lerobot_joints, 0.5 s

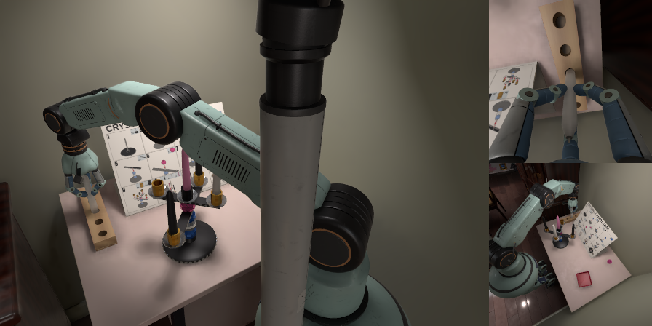R joints -18 58 48 -3 66 -17, 630 210 119, 1 0 -100, 81 59 0, 11, tips 0 -14 145, 11 7 145, -11 7 145. Torso joints 273. Base. Camera -165 403 769, 54 -59 -59, -70 -71 7
{"j1.pos": -18.1, "j2.pos": 58.4, "j3.pos": 48.1, "j4.pos": -3.1, "j5.pos": 65.7, "j6.pos": -17.1, "grip.pos": 8, "thumb_x.pos": 0.0, "thumb_y.pos": -14.1, "thumb_z.pos": 144.7, "index_x.pos": 11.3, "index_y.pos": 7.0, "index_z.pos": 144.9, "middle_x.pos": -11.0, "middle_y.pos": 6.9, "middle_z.pos": 144.9, "t1.pos": 273.4, "forward.pos": 0.0, "left.pos": 0.0, "turn_left.pos": 0.0}

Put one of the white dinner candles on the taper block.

{"j1.pos": -18.2, "j2.pos": 60.7, "j3.pos": 47.4, "j4.pos": -3.6, "j5.pos": 64.4, "j6.pos": -16.7, "grip.pos": 14, "thumb_x.pos": 0.0, "thumb_y.pos": 10.7, "thumb_z.pos": 128.5, "index_x.pos": -19.0, "index_y.pos": -11.0, "index_z.pos": 118.7, "middle_x.pos": 19.2, "middle_y.pos": -11.2, "middle_z.pos": 118.6, "t1.pos": 273.4, "forward.pos": -0.1, "left.pos": 0.0, "turn_left.pos": 0.0}
